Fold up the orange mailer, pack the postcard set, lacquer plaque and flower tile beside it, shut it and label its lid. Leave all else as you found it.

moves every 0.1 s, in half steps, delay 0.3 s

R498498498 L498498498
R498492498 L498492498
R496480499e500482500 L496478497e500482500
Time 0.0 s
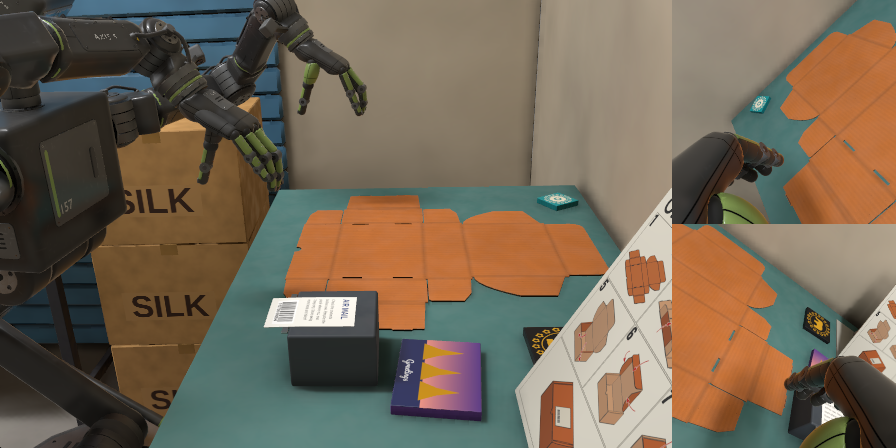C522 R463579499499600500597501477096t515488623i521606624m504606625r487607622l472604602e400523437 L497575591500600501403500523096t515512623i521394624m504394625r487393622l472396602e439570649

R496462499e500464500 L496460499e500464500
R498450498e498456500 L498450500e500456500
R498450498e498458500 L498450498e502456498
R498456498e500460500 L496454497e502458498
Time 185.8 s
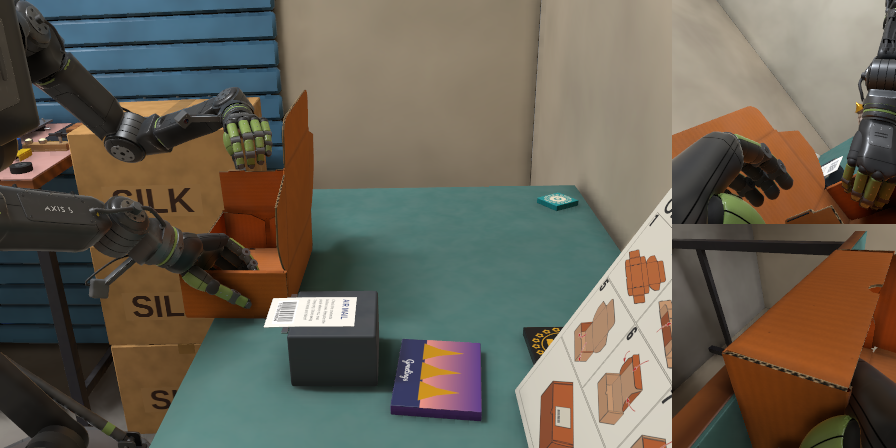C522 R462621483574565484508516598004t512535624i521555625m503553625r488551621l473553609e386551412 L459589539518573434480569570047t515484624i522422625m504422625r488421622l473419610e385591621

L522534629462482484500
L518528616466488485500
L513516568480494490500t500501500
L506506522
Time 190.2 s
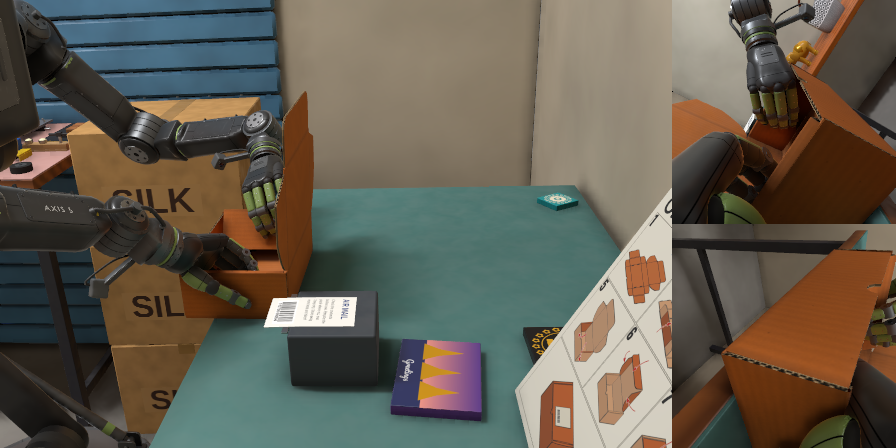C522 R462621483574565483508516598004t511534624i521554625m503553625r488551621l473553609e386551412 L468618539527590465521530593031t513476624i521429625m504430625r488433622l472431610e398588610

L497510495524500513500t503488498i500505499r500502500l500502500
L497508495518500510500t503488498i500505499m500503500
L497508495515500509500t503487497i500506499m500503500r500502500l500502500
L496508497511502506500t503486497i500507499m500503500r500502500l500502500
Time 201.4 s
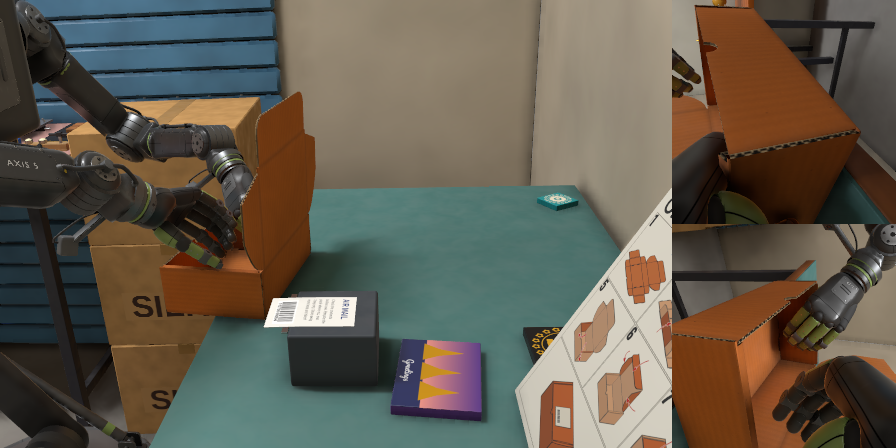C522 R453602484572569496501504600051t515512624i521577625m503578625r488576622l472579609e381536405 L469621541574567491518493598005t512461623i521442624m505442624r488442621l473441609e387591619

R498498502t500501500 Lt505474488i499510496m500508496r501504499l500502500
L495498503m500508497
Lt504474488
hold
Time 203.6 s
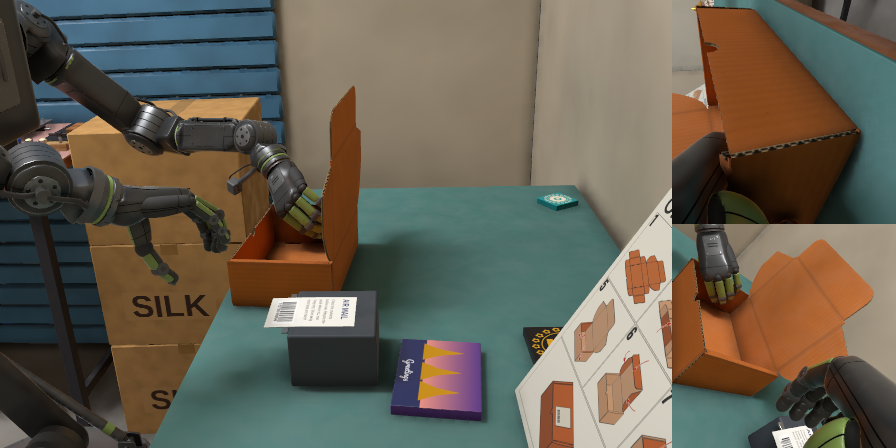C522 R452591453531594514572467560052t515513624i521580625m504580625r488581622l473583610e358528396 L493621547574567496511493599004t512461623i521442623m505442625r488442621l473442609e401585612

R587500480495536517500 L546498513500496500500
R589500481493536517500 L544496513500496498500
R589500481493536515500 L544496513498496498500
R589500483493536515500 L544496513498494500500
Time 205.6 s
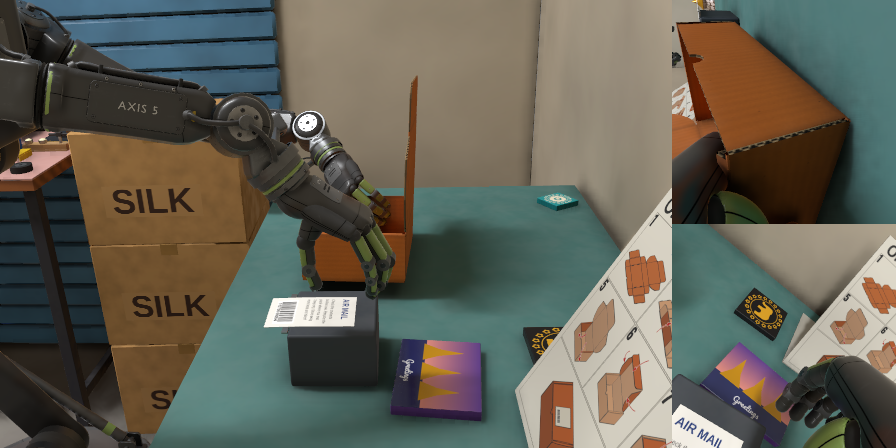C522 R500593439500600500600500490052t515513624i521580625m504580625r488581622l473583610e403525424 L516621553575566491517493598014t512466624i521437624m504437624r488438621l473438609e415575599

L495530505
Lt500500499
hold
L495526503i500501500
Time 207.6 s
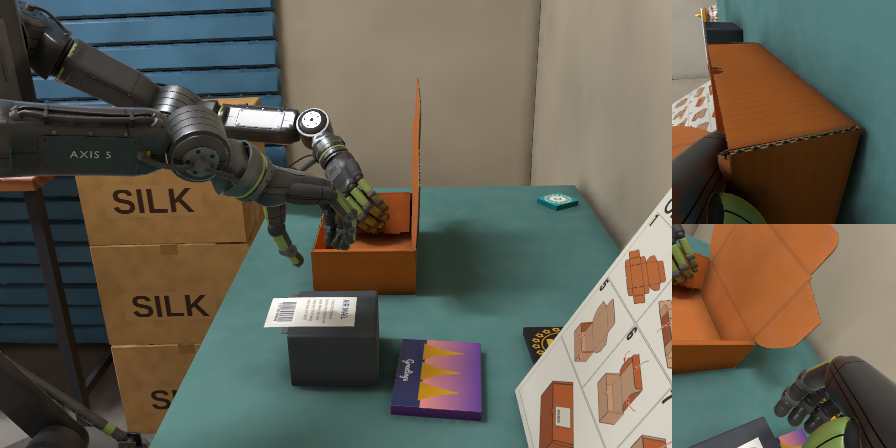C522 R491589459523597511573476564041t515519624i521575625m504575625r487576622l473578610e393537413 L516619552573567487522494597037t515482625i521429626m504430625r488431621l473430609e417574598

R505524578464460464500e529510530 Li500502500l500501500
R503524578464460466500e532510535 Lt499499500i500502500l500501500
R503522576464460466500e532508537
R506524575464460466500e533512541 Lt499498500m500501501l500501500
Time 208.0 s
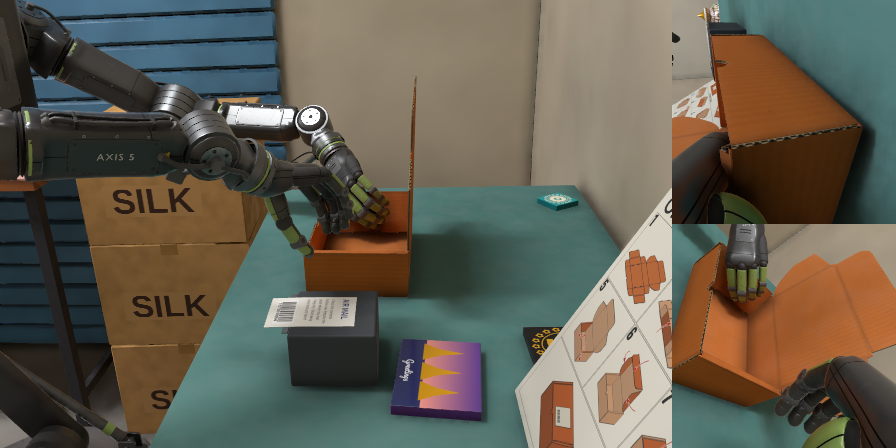C522 R492593475544590498543481588041t515519624i521575625m504575625r487576622l473578610e398538419 L516618552573567487522494597029t516476624i521432625m504432624r488436621l473434609e416574598

R505522568467462469500e531512541 Lr500501500
R502512543480476480500e519506526 Lt500499500l500501500
Lr500501500l500501500
R496496501
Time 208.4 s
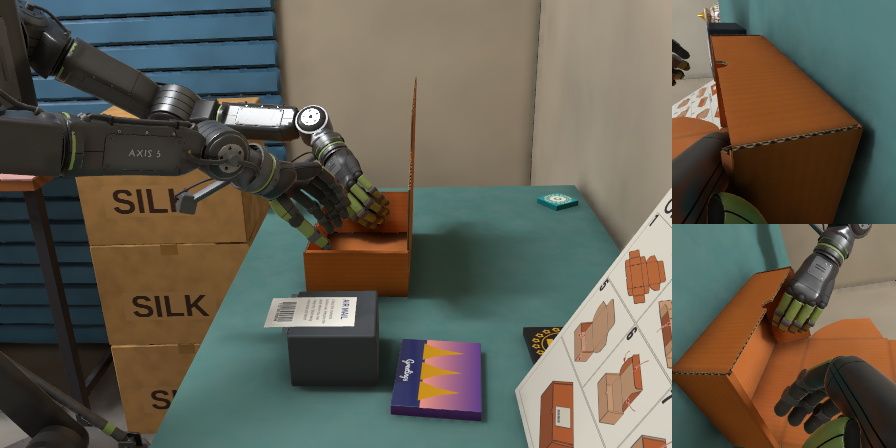C522 R495599493569572493508503600041t515519624i521575625m504575625r487576622l473578610e405540427 L516618552574567487522494597029t515476624i521432625m504433625r488437621l473435609e416574598

hold
Lt499499500i500501500
hold
R506518503t500504500i500496500m500495500r500495500l500497500
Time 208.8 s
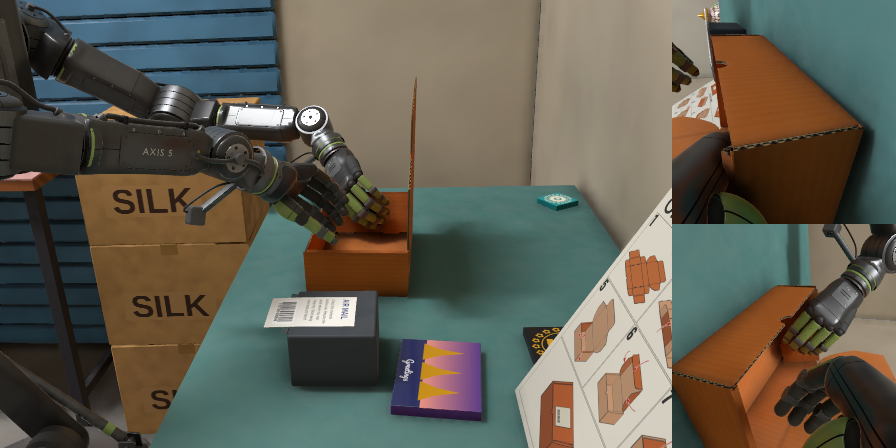C522 R495599495572570493504506600041t515519624i521575625m504575625r487576622l473578610e406539428 L516618552574567487522494597029t515477624i521433625m504433625r488438621l473436609e416574599

R522550504 Lt500499500
R536566503500498500500t500504500i500496500m500495500r500495500
R547562499t500503500i500496500m500495500r500495500l500497500
R544550496t500503500i500496500m500495500r500495500l500497500
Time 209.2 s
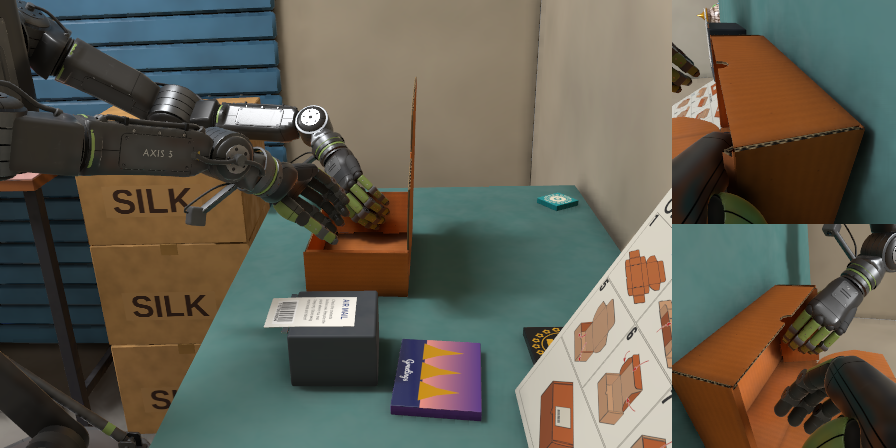C522 R497602495571570493504505600037t515521624i521573625m504573625r487573622l473576610e407543431 L516618552574567487522494597029t515477624i521432626m504433625r488438621l473436609e416574599

R531540498t500503500i500496500m500495500r500495500l500497500
R519528498t500503500i500496500m500495500r500495500l500496500
R506514499t500504500i500496500m500495500r500495500l500495500
R498504500t500504500i500496500m500495500r500495500l500495500
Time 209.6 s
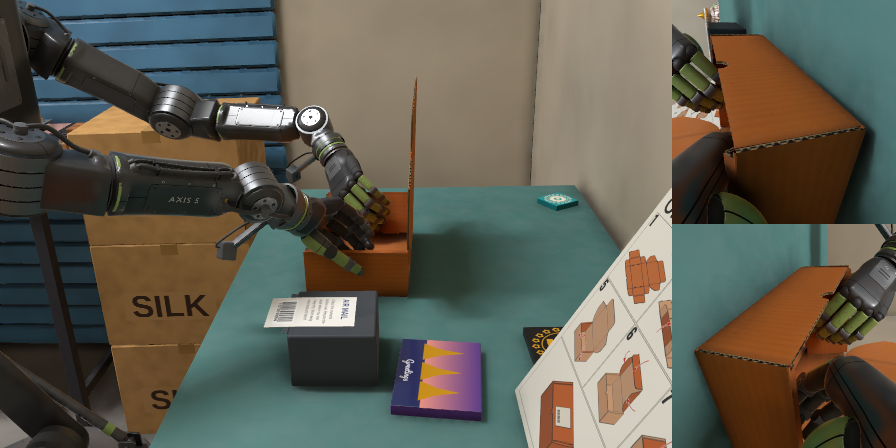C522 R507616495571570494504505600028t515525624i521568625m504566625r487566622l473572610e409557442 L516618552573567487522494597030t515477625i521432626m504433625r488438621l473436609e416574599

R496502499t500498500i500496500m500495500r500495500l500494499
R498504500498502498500i500496500m500495500r500495500l500494499
R498504500495504495500i500495500m500501500r500495500l500495500
R498508500493506495500i500495500r500495500l500496500
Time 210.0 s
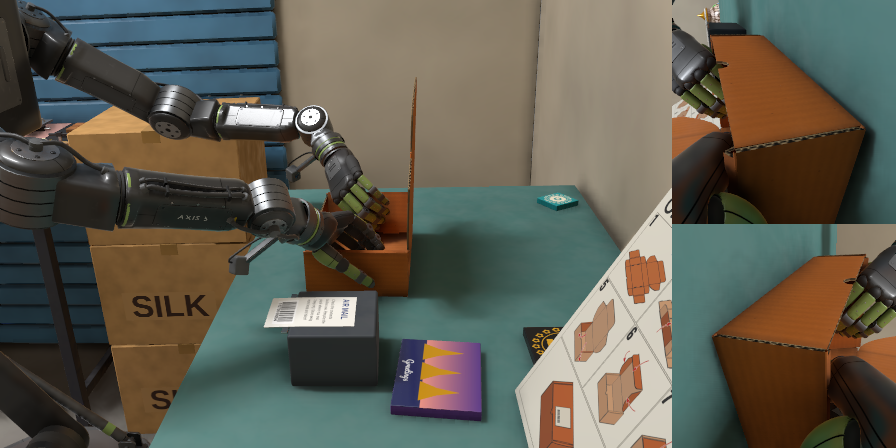C522 R508619495571570494504505600018t515529624i521563625m504560625r487560622l472567610e410559444 L516618552574567487522494597030t515477625i521432626m504433625r488438621l473436609e416574599

R498512500493508496500t500501500i500499500m500499499l500494500
R496516499492508498500t500509499i500497499m500495499r501498499l500495500
R496520499492508498500t501519495i500492497m500493498r501497499e511486514
R496520497494506499500t503527490i499487494m500492497r501495498e509490514
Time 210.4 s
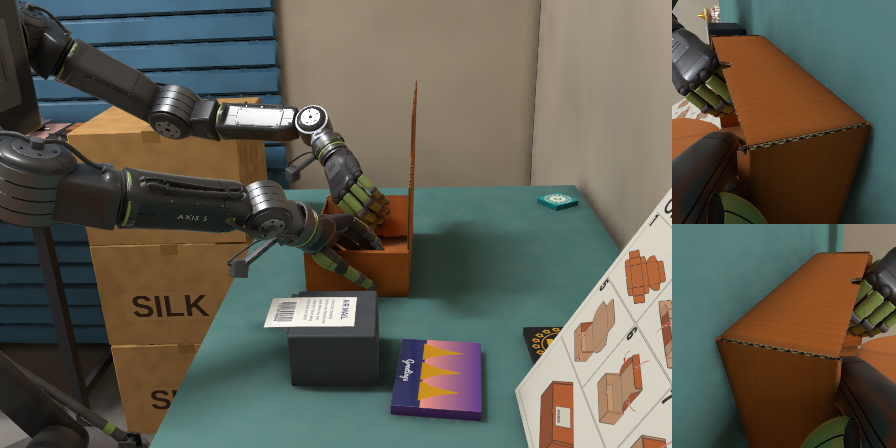C522 R509620495573567489507508599019t515525624i521559626m504560626r487555622l472560609e410558445 L516618552574567487522494597029t515476625i521432626m504433625r488438621l473436609e416574598

R497518495t503523490i499487494m500493497r500496498
Rt503523491i499486495m501492497l500497500
Rm501492497
Rt503524490i499485494m501491497r501497499l500497500
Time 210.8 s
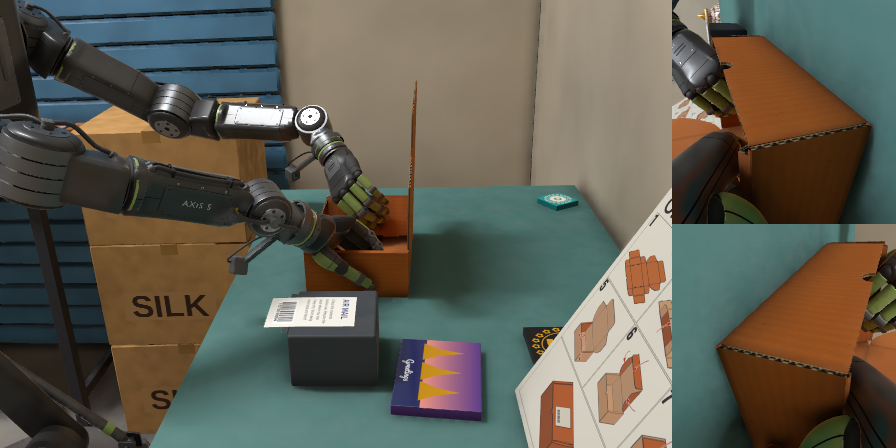C522 R509621495572567483512512599004t516536622i521556624m504555624r488553621l472556609e412554447 L516618552574566487522494597029t515476625i521432626m504433625r488438621l473436609e417573598

L500502502501500504500t500496499i500504499m500501499
Ri500485494 L496506507500500508500t501491498i500506499m500502499
L496506507499500506500t501487497i500508498m500503499
L497502506i500507498
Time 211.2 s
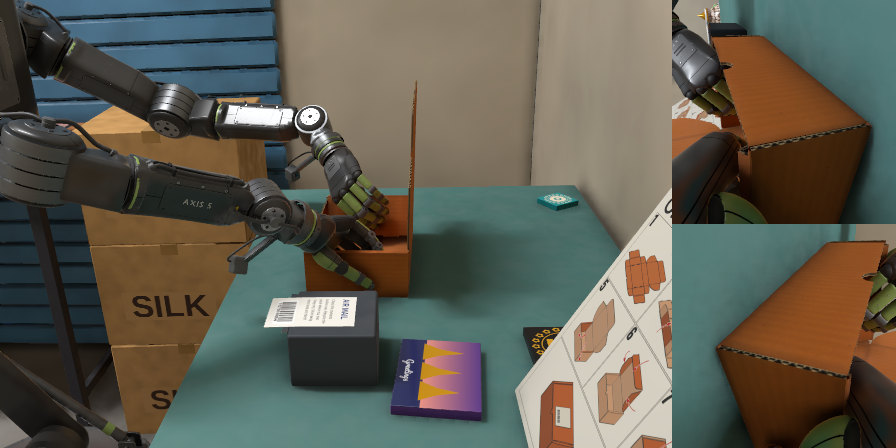C522 R509621495572567483512512599004t515536623i519555624m504554625r488553621l472552609e412554447 L516618552573567487522494597029t515476624i521432626m504433625r488438621l473436609e417573598

R495516493 Lt500492498i500507498m500504499r500502500l500502500
L498498500i500506499r500503500l500503500
Lt501493498i500506499m500503500
Lt501493498r500502500l500502500
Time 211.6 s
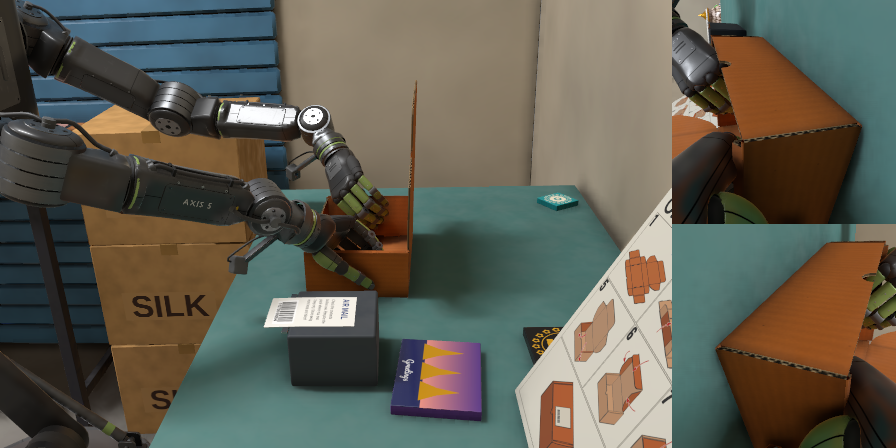C522 R509621495572567483512512599004t515535623i521555625m505554625r488552621l472552609e412554447 L515619554571569487522495597015t515467623i521437624m504436624r488438621l473436609e417572598

L500498498t502492498i500505499m500502500r500502500l500502500
Lt502491498i500505499m500502500
Lt502493499
Lt501492498
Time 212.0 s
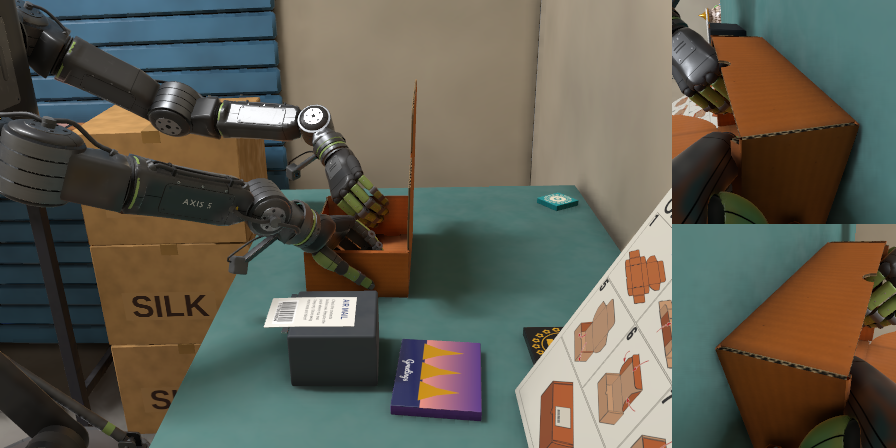C522 R509621495572567483512512599004t515535623i521555625m505554625r488552621l472552609e412554447 L515619554571569487522495597010t515465622i521441624m504440624r488441621l473439609e418572598

Lt502489496i499506498m500501499
Lt502486495i499508497m500502499
Lt502484494i499509497m500503499
Lt503482492i499510496
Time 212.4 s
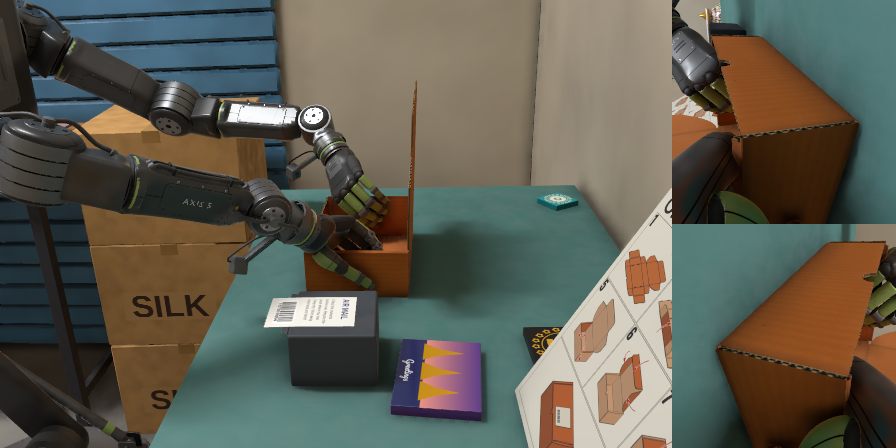C522 R509621495572567483512512599004t515535623i521555625m505554625r488552621l472552609e412554447 L515619554571569487522495597008t515464623i521442624m504441624r488442621l473441609e418572598

Lt503479491i499511496m500503499
hold
Lt503481493i500512496m500505499r500503500l500503500
L497502493503498496500t503485495i500509497m500504499
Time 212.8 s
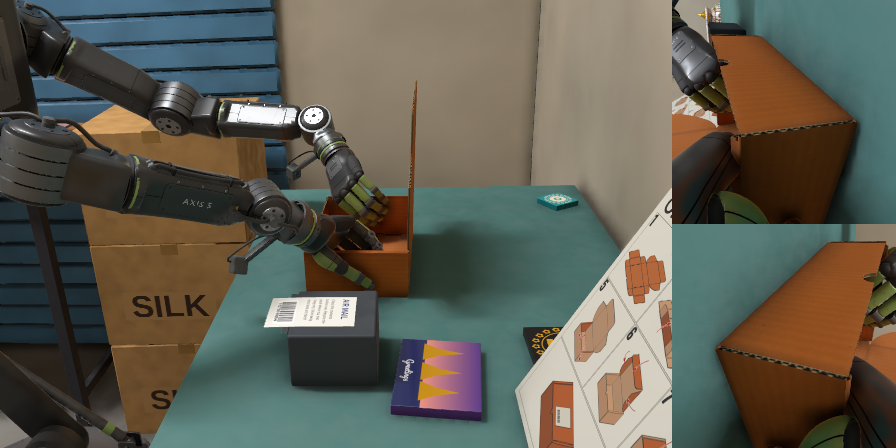C522 R509621495572567483512512599004t515535623i521555625m505554625r488552621l472552609e412554447 L516619554571569487522495597004t515462622i520443624m504443623r488442621l473441609e418572598

L497506493504496493500t502489497i500507498m500503500r500503500
L497510495t502491497i500506498m500501499
L497516495500498498500t502492498i500504499
L499524496t502493498i500503499m500499500
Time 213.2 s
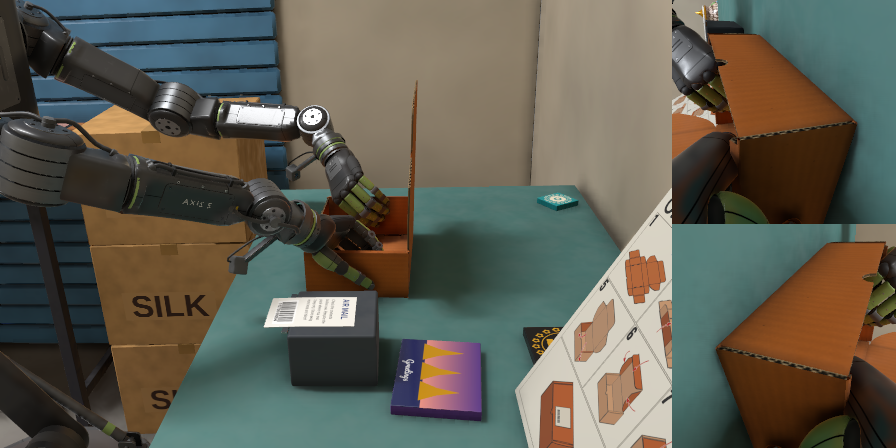C522 R509621495572567483512512599004t516535623i521555625m505554625r488552621l472552609e412554447 L516620554573567489521493598004t515463623i520444624m504444624r488445622l473443609e416574598

L498528498502500500500t503494498i500502499
Rt503525489m500491496r500498499 L496532499t501493498
L496534499t501493498
Lt502493498i500501500
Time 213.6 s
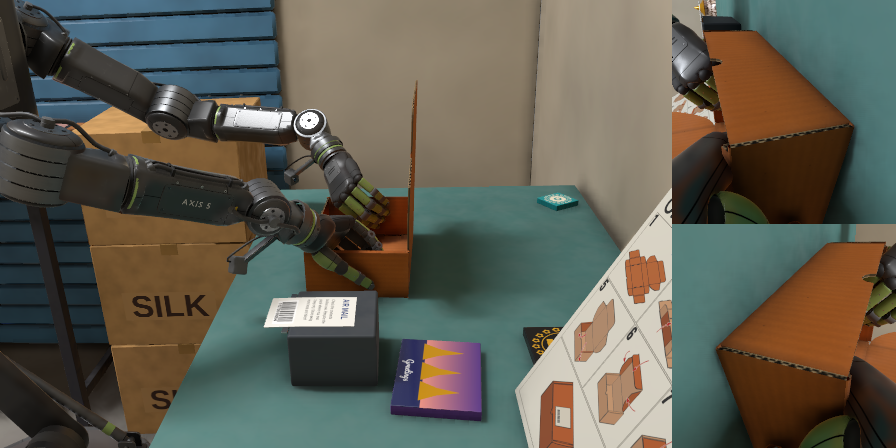C522 R509621495572567483512512599004t515535623i521555625m505554625r488552621l472552609e412554447 L516621554574567490519493598006t514465623i521444624m504444624r488446621l473443609e416574598

L498530502t502493498
hold
hold
L498532502t502494499
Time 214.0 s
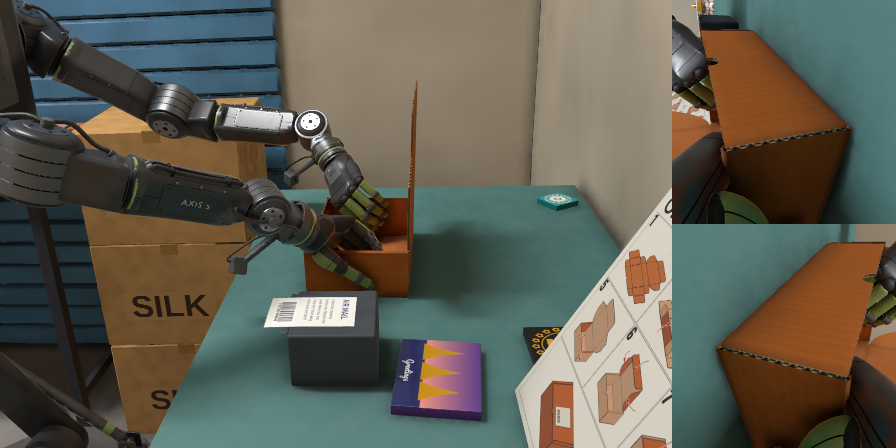C522 R509621495572567483512512599004t515535623i521555625m504554625r488553621l472552609e412554447 L516621553572568491519493598007t514466623i521444624m504443624r488446621l473443609e417573597

L498536502
L498540502
L498542502t502493498
hold
hold
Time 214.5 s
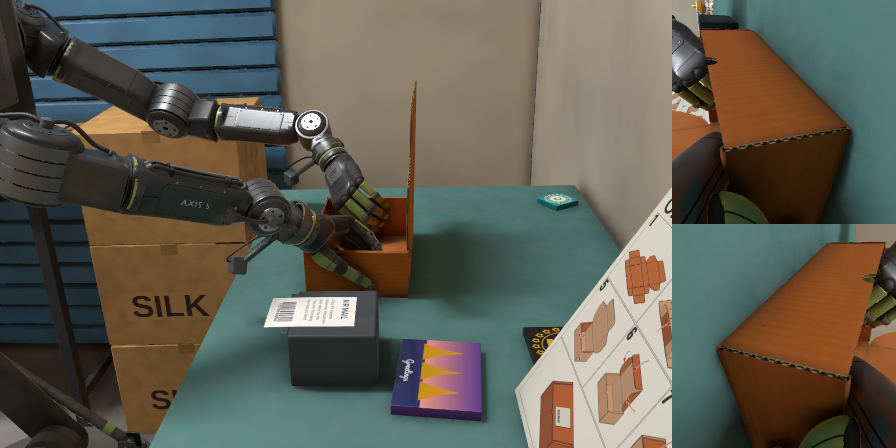C522 R509621495572567483512512599004t515535623i521555625m504554625r488553621l472552609e412555447 L516622553572569491519493598008t514467624i521445624m504443624r488446621l473443609e418573596

hold
hold
Rm501490495
hold
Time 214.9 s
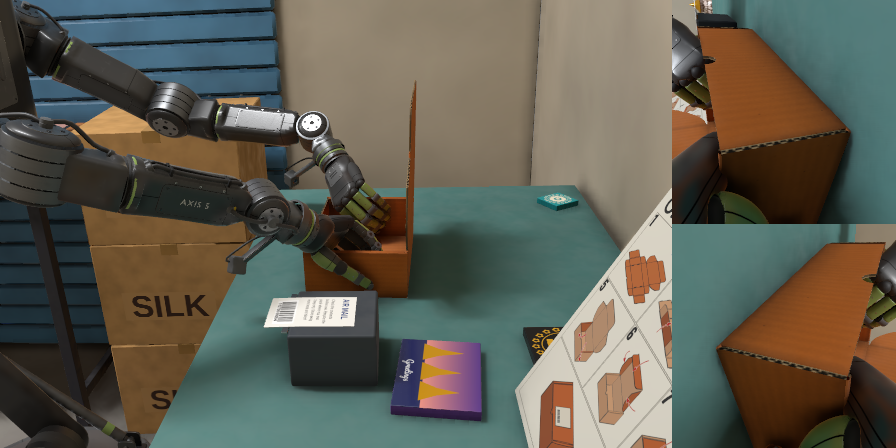C522 R509621495572567483512512598004t515535623i521555625m504554625r488553621l472552609e413554447 L516622553572569492518493598009t514468624i521445624m504443624r488446621l473443609e418572595

hold
L497524506t502494498i500498500m500498501r500498500l499498501
L497512506497506493500t502503500i500490502m500490502r500491501l498490502
L497500506497506495500t501513501i500482502m500483502r500480501l499485501
Rr500499500 L497490506497504495500t501515501i500482501m500487501r500483500l501485500
Rm500492496r500498499 L499488506t500512500i500487500m500489500l501490499
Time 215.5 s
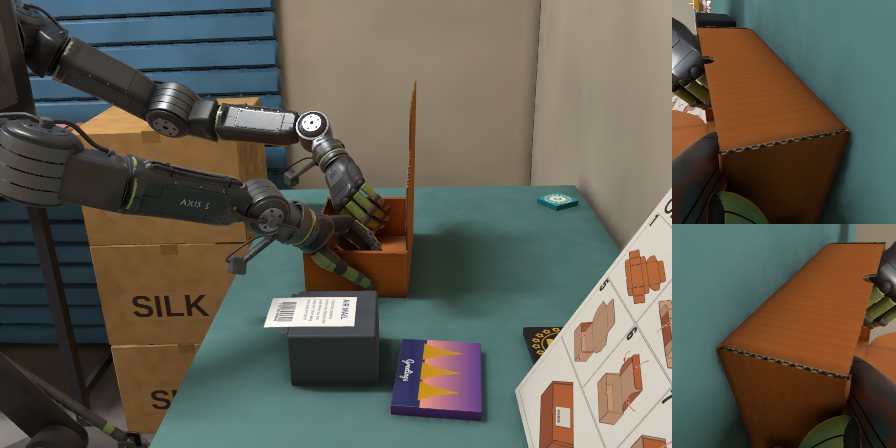C522 R509621495572567483512512599004t516535623i521555625m504553625r488552621l472552609e412554447 L516622553572569492519492598010t514468624i521444624m504442624r488445621l472442610e418573596

L497492504r500493499l501491499
L488488498498502498500l500494499
R497516493498500498500 L476478497
L463466501
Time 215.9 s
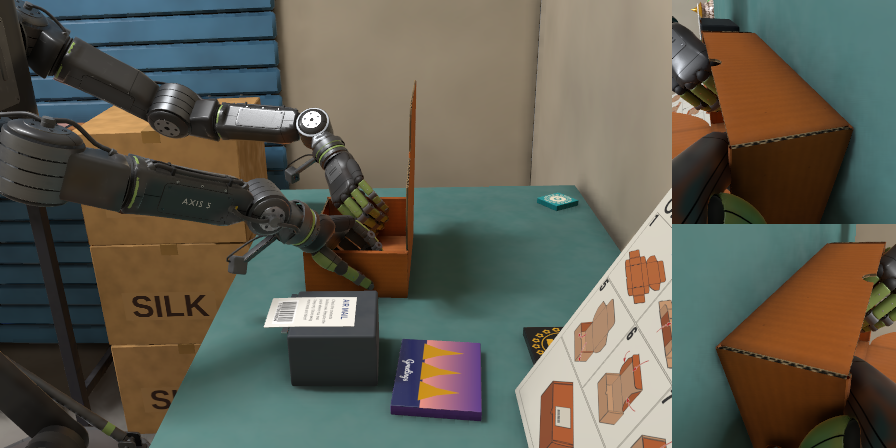C522 R509621495572567483512512598004t516535623i521554625m504553625r487552621l472552609e412554447 L515621554572569490521493598044t515483624i521424626m504425626r488426622l472425610e417573598

L455456503
L456446504
L465444503
L481462502
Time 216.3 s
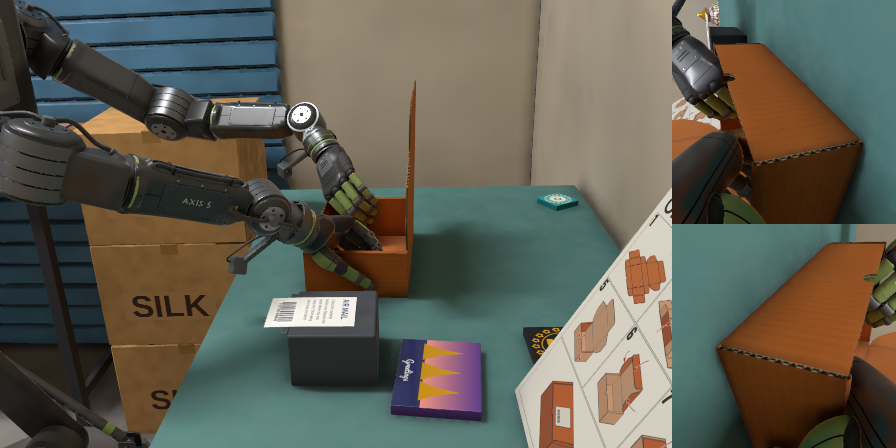C522 R509621495572567483512512598004t516535623i521554625m504553625r487552621l472552609e413554447 L509615554572568489521493598047t515484624i521422626m504423626r488422621l472420609e411577607

L494488499
hold
hold
hold
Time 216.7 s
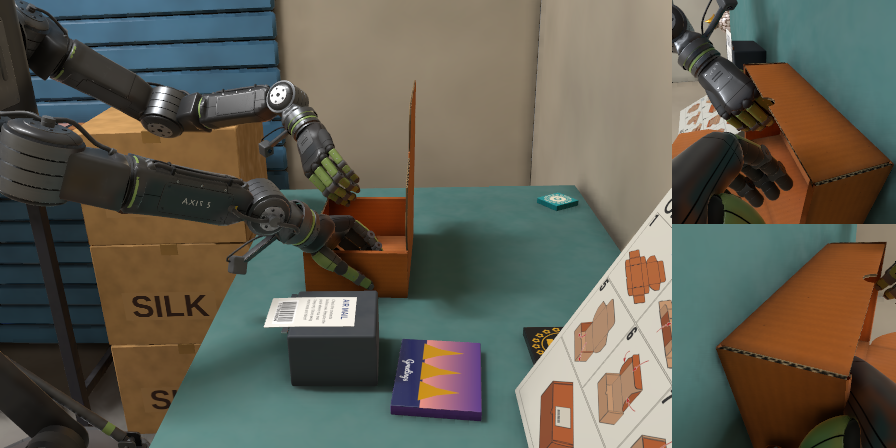C522 R509621495572567483512512598004t516535623i521554625m504553625r487552621l472552609e413554447 L503606555573568489521493598047t515484624i521422626m504423626r488422621l472420609e409577613

hold
L500498498
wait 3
R497510493502496498500t501513495i499493497m500496498r500499500 L495470517497496504500e500488522
R496502491506492501500t501500500i500499500m500499500r500499500 L491444535495488507500e497480538
R496494491506490499500t500498500i500502500m500502500r500502500l500502500 L497450536491476513500
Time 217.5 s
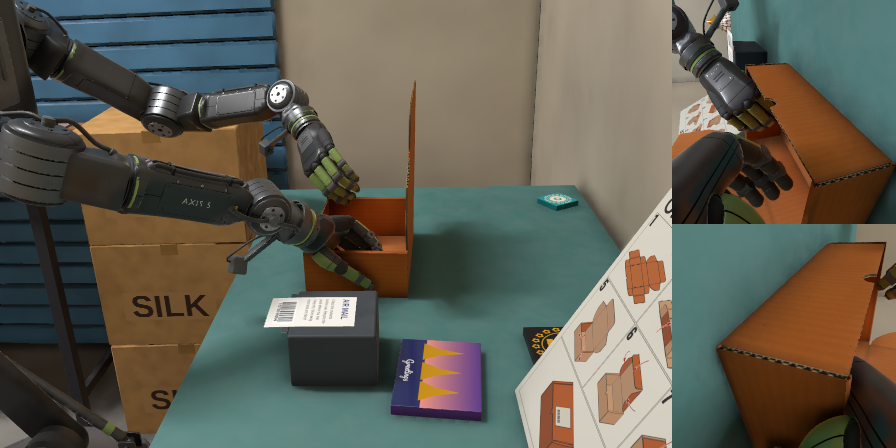C522 R509621495572567483512512598004t516535623i521554625m504553625r487552621l472552609e413554447 L504606555572568489521494598047t515484624i521422626m504423626r488422621l472420609e409577612

R497488495508490500500t500497500i500504500m500504500r500504500l500505500 L503470525488466518500
R496488497506494499500t500491500i500511500m500513500r500515500l500515500 L506482520486458522500
R494490499t500479500i500520500m500522500r500519500l500521501 L507486518483454523500
R485484505t500485501i500517500r501515500l500518501 L509490518483454523500
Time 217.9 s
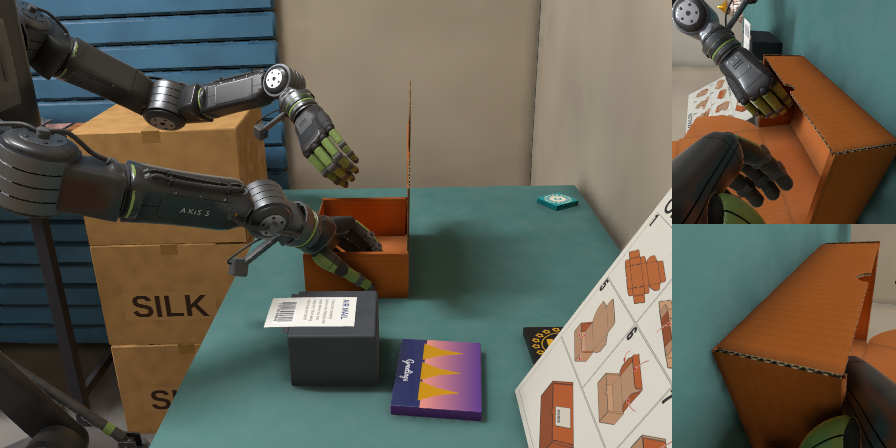C522 R509621495572569490506508600009t516532623i521557625m504555625r487554621l472554609e410558445 L503598562567574496505501600047t515484624i521422626m504423626r488422621l472420609e408573618

R476474508t499493501i500511500r500511500l501511500 L511492516483454523500
R464462509r500507501l501507499 L511492516483454525500
R454454507e496436456 L511492518483454525500
R454444505r500502500e501426464 L510492520483454523500
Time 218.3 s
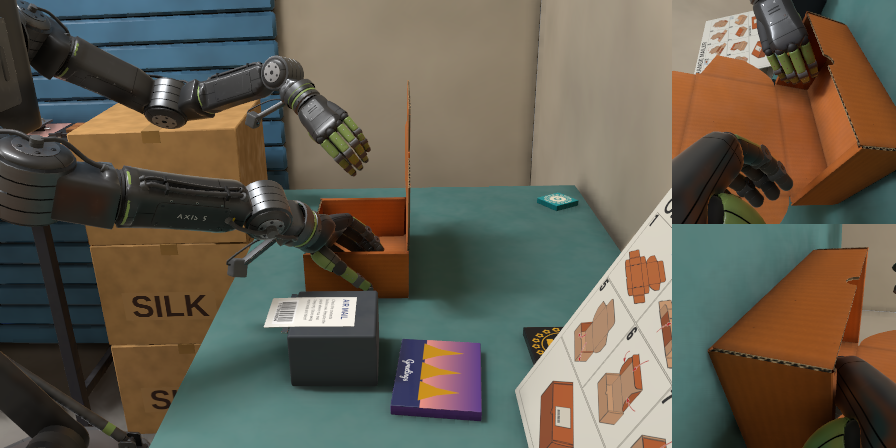C522 R507618495572569492505507600045t516515624i521575625m503576625r488572621l472575610e410555441 L505596566555584506473510596047t515484624i521422626m504423626r488422621l472420609e409573618

R461438501504502503500e496434469 L511492518483454523500
R472446478517518516500 L510492520483452523500
R483456452531532529500 L512490521483452523500
R488460438536538534500 L512494521485454526500
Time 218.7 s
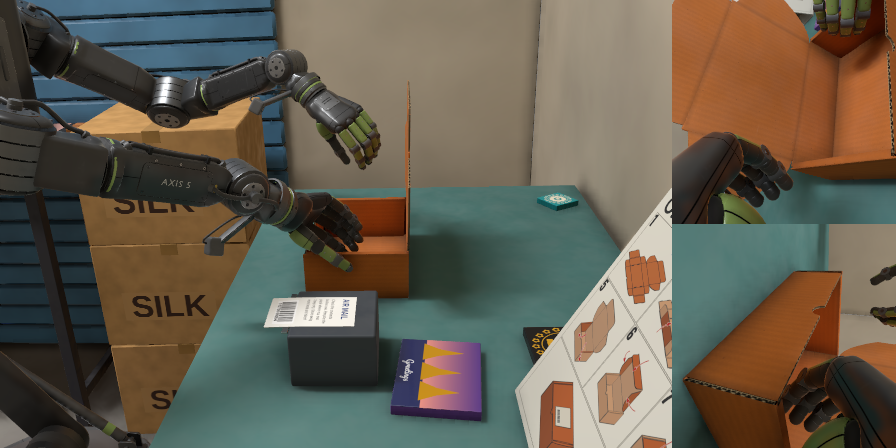C522 R498606496572569492505506600047t515516624i521578625m503577625r487578622l473580609e409540432 L507595571532594510436514576047t515484624i521422626m504423626r488422621l472420609e412572614

R488460437538540534500 L512492521485454526500
R488460437538540534500 L510492520483454523500
R488460435536540534500 L510494520484458521500
R490462435536540534500 L506496513491474513500
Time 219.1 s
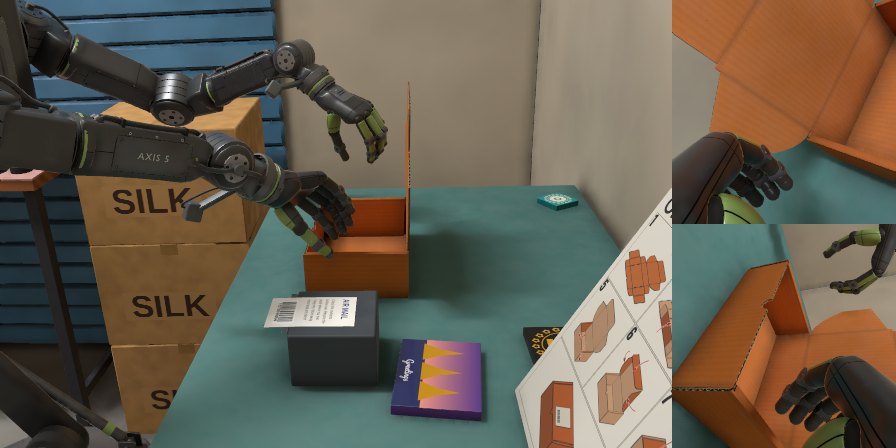C522 R495599486555583494528488595047t515516624i521578625m503577625r487578621l473580609e403537423 L509594575513599507414508551047t515484624i521422626m504423626r488422621l472420609e416569610

R490464435536540534500e480486478
R496472436531544530500e489474486
R506480438521548527500e493470493 L496498499500500500500
R518494440510554524500 L498498502
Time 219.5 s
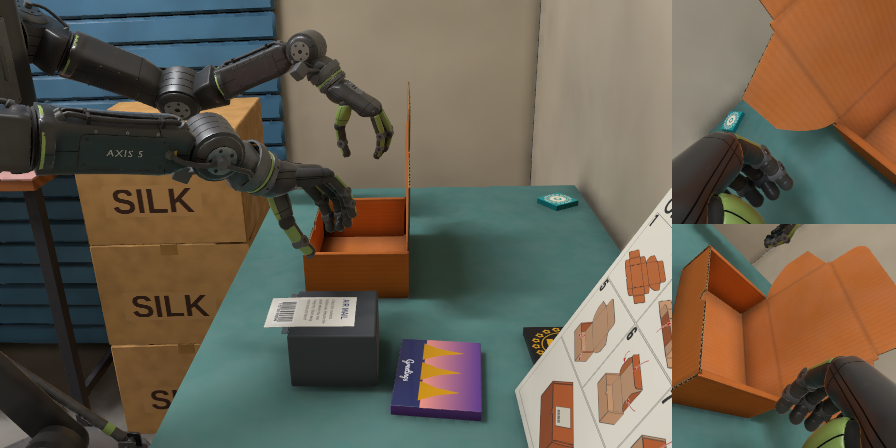C522 R491591470529595508564475573047t515516624i521578625m503577625r487578621l473580609e396534416 L511594578500600500404500527047t515484624i521422626m504423626r488422621l472420609e418566607

R528504440500558522500
R534508439494560519500
R534510439492560519500
R536508440492560519500e545478554
